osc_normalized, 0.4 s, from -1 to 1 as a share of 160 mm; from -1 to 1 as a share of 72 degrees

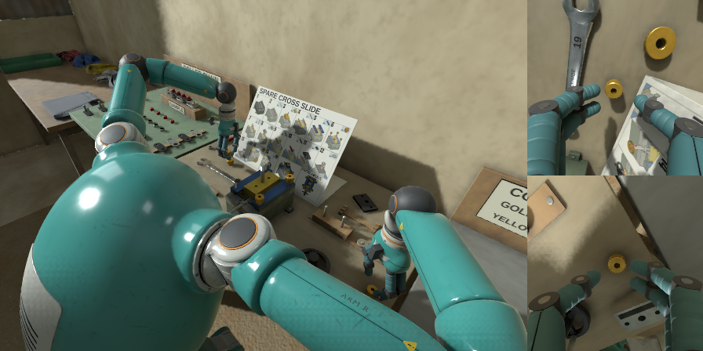R 331 -395 899, 0 0 -100, -52 -85 0, 34, tips 0 -26 146, 12 26 146, -12 25 146. L 451 253 897, 0 0 -100, 97 26 0, 39, tips 0 31 146, 12 -25 147, -12 -25 146. Base. Camera -96 -437 1453, 58 54 -61, 69 -72 2

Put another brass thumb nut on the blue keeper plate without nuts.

[-0.003, -0.015, -0.005, -0.001, -0.002, 0.009, 0.46, 0.000, 0.000, 0.000, 0.000, 0.000, 0.000, 0.000, 0.000, 0.000, 0.000, 0.000, 0.000, 0.000, 0.000, 0.000, 0.45, 0.000, -0.024, -0.004, 0.000, -0.023, 0.001, 0.000, -0.022, 0.001, 0.000, 0.000, 0.000]
